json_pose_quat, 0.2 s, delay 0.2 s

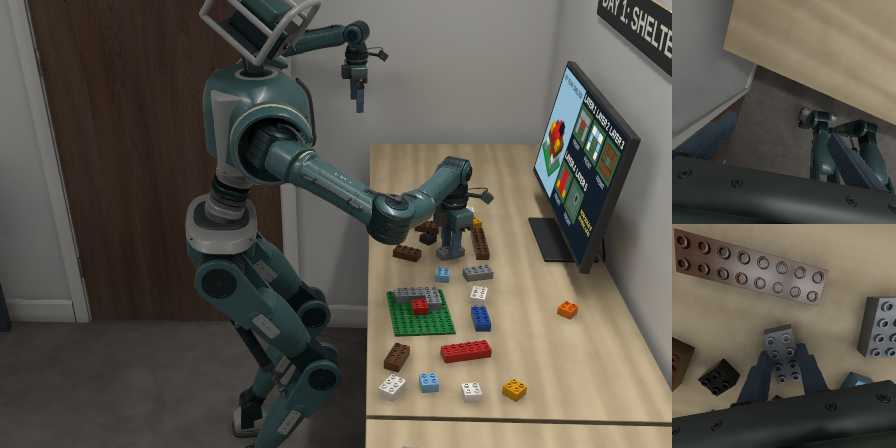R 472 -199 20, 0 0 -100, 28 -96 0, 31. L 332 398 202, 1 0 -100, 0 -100 0, 110. Base. Camera 3 -1720 934, 11 87 -47, 99 -13 -1
{"right": {"position": [0.472, -0.199, 0.020], "rotation": [0.002, 0.990, 0.143, 0.001], "gripper": 0.031}, "left": {"position": [0.332, 0.398, 0.202], "rotation": [0.001, -1.000, 0.000, -0.003], "gripper": 0.110}, "base": [0.000, 0.000, 0.000]}

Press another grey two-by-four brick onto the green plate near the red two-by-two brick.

{"right": {"position": [0.460, -0.232, 0.056], "rotation": [0.002, 0.982, 0.188, 0.002], "gripper": 0.000}}
